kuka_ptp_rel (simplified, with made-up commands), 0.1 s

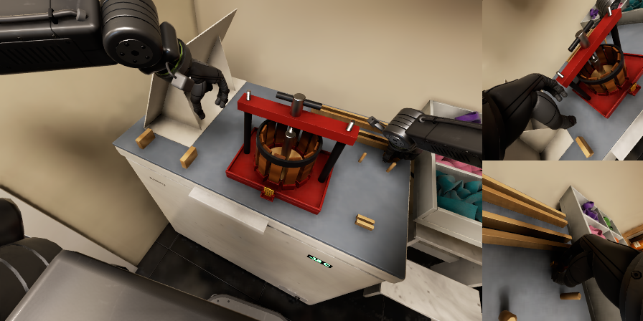R joints 92 31 -123 70 62 -62 102, 653 -290 24, 0 0 -100, 68 -73 0, 13, tips 12 22 104, 12 58 105, 5 36 63, -8 34 56, -18 33 50. L joints 129 65 -116 129 84 -58 41, 455 189 253, 1 0 -100, -91 42 -1, 39, tips 13 -13 105, 20 -64 105, 5 -65 105, -9 -34 55, -18 -33 50. Torso joints 734. Base. Head 17 52. Camera 126 22 547, 58 18 -79, 29 -96 0

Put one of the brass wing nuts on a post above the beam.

R: GRIP(7.7)
R: SET_thumb({thumb_x 0.0, thumb_y 1.9, thumb_z 0.0})
R: SET_index({index_x -0.1, index_y -1.1, index_z 0.0})
L: GRIP(39.1)
